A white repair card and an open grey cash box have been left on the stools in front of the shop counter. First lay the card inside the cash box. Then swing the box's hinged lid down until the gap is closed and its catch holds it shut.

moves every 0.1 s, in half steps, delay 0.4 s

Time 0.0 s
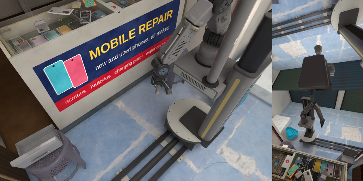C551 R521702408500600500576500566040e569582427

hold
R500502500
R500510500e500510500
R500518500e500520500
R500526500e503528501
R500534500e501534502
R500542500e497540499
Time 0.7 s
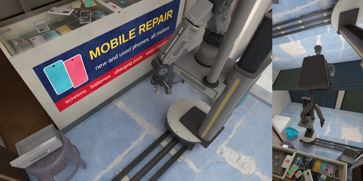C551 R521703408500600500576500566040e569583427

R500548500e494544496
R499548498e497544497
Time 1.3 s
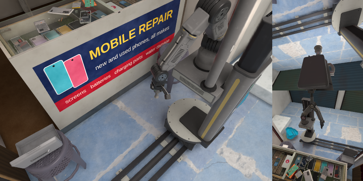C551 R521715408500600500575500566040e568595426

R500538500e501538502
R500540500e500540500
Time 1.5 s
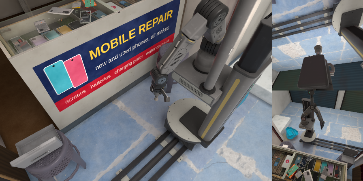C551 R521720408500600500576500566040e568600426

R500538500e500540500
R500536500e501538502
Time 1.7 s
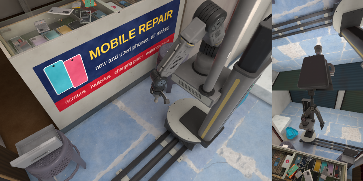C551 R521724408500600500576500566040e568604426

R500540500e500540500
R500544500e499542498
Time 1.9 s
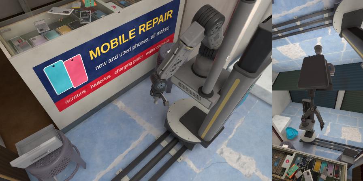C551 R521729408500600500576500566040e568609426

R500540500e500540500
R500538500e500538500
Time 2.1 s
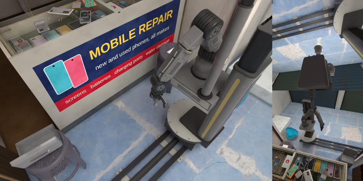C551 R521733408500600500576500566040e569613426

R500538500e500538500
R500538500e500538500
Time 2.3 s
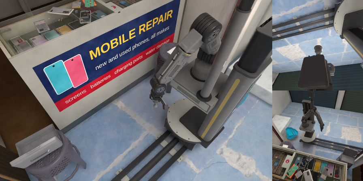C551 R521738408500600500576500566040e568618426

R500536500e503536501
R500538500e500538500
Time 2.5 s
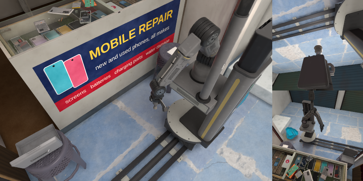C551 R521743408500600500576500566040e568622426

R500538500e500538500
R500538500e500538500
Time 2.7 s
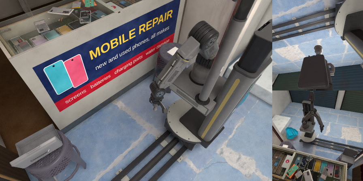C551 R521748408500600500576500566040e568627426

R500536500e501538502
R500538500e501540502
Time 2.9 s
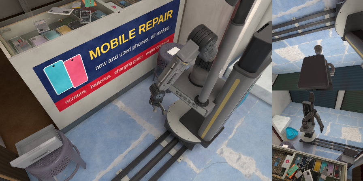C551 R521752408500600500576500566040e568631426

R500540500e500540500
R500534500e503536501
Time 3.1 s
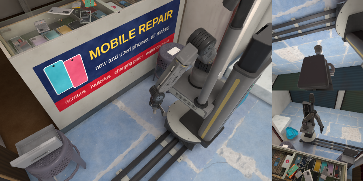C551 R521755408500600500576500566040e568635426

R500526500e508532503
R500518500e506522504
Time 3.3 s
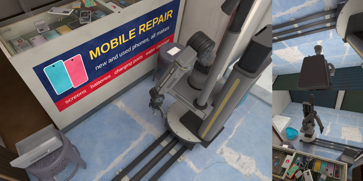C551 R521760408500600500576500566040e569640426

R500508500e501510502
hold
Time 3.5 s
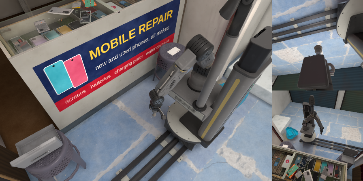C551 R521764408500600500576500566040e569644427

R500502500
hold
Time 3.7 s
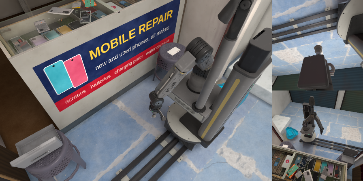C551 R521766408500600500576500566040e570646427

hold
R489502517500496500500
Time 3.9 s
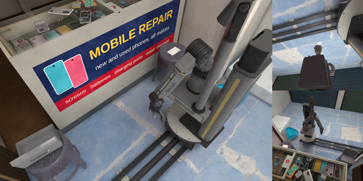C551 R521766408500600500576500566040e570647427

R474502538500490500500
R460504558500486500500
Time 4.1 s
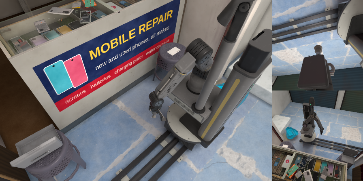C551 R521767408500600500576500566040e569647427

R452504574500482500500
R446504587500478500500
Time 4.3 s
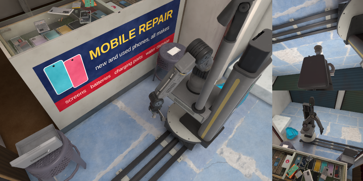C551 R520767410500600500575500567040e569647428

R445504592500476500500
R447506596500478500500
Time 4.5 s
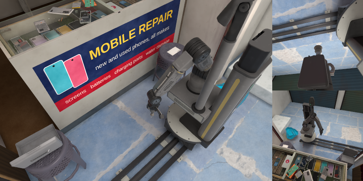C551 R516767416500600500571500570040e565647431

R451506596500478500500
R457504598500478500500
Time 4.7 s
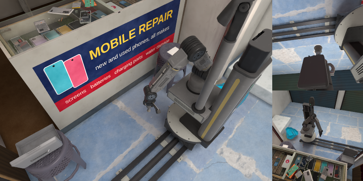C551 R509767428500600500563500578040e561647436

R460504601501478502500
R468504605501478502500
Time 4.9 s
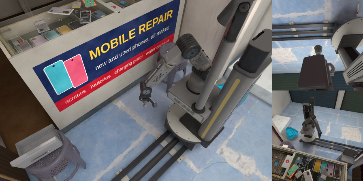C551 R504768437500600500558500582040e556648441

R474504604500478500500
R481504606502480499500e481512550
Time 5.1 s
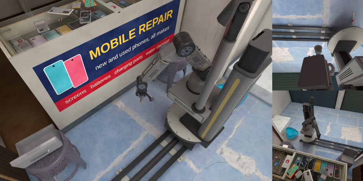C551 R499768448500600499550500586040e552649448

R486504608502480499500e485512551
R492504606500480500500e488510558
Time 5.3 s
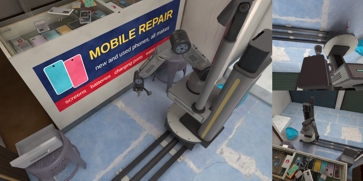C551 R496769459500600500543500590040e549650454

R497504608500480500500e492510561
R503504608501480502500e496510562
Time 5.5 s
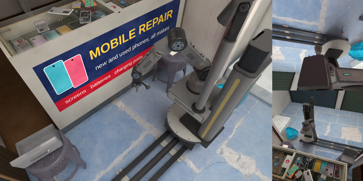C551 R493769474500600500533500594040e547652460

R509504606501480502500
R513504606500480500500
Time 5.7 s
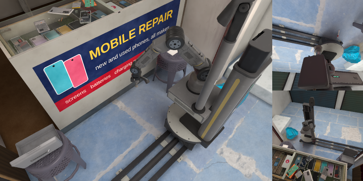C551 R493770484500600500528500596040e546653467

R518504607500480500500
R524504606500480500500
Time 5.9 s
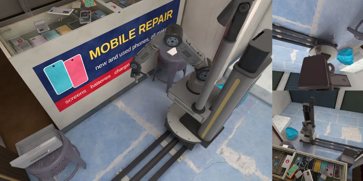C551 R493770496500600500520500598040e545654474

R530504604502480499500
R535504602502482499500
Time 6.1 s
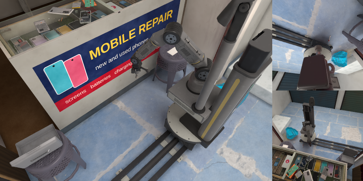C551 R495771508500600500512500599040e546655481

R539502601500482500500
R543504599500482500500
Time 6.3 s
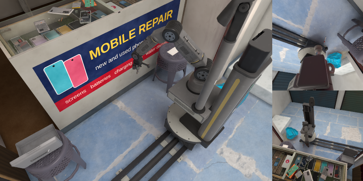C551 R498771520500600499504501600040e547657489

R548504597501482502500
R553502593501482502500
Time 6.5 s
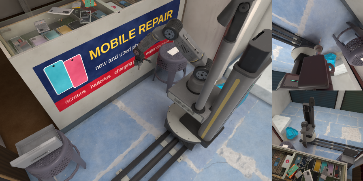C551 R502771531500600500497500600040e549658495

R557504592500482500500
R560504588500482500500
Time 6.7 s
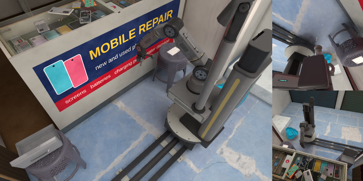C551 R506772542500600500490500599040e552660502

R564504589502482499500e530516544
R567504584502484499500e531516542
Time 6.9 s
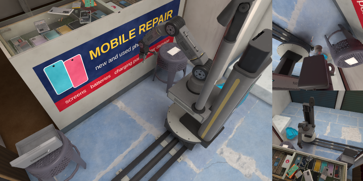C551 R513772553500600500483500599040e555661508

R572502581500484500500e538516543
R575502578500484500500
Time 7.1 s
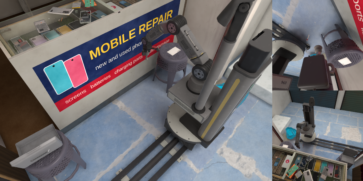C551 R519772563500600499476500597040e559663514

R576504576500484500500
R581504571500482500500
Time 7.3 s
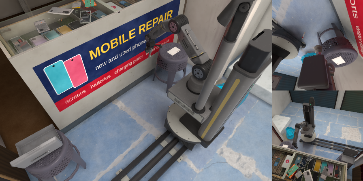C551 R527773572500600500469500595040e563665519

R584504568502482499500
R587502563502484499500
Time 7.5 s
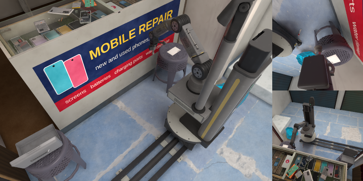C551 R536773581500600500463500593040e568667524

R588502560500486500500
R591504557500486500500
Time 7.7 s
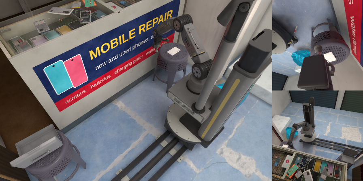C551 R545774589500600499457501590040e573669528

R593504556501484502500
R594506554500484500500
